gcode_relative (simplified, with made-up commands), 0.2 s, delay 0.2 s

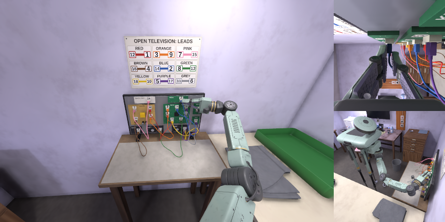R 869 -148 304, 35 94 3, -1 4 -100, 8. Base. Head -3 27. Camera 247 -5 566, 89 -5 -45, -5 -100 0

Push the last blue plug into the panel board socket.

G91 G1 X2.5 Y-0.2 Z0.0 A0.0 B0.2 C-0.3 S0.0
